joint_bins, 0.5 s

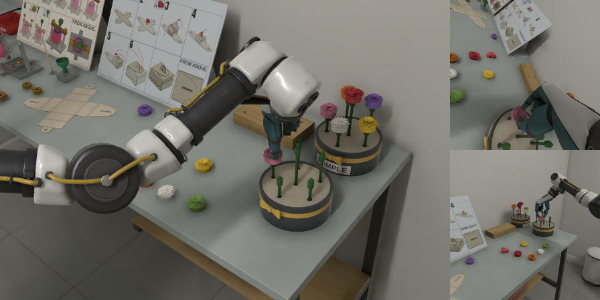R joints 52 52 53 64 -88 -50, 515 -604 136, 0 0 -100, 91 42 0, 10, tips 15 29 124, 15 65 126, 6 43 74, -10 40 66, -22 39 60. Torso joints 303. Base. Camera -220 -827 725, 72 32 -61, 37 -93 -5

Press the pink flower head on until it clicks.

129 128 129 128 127 129 26 128 128 128 128 128 128 128 128 128 128 128 128 128 128 128 128 128 128 128
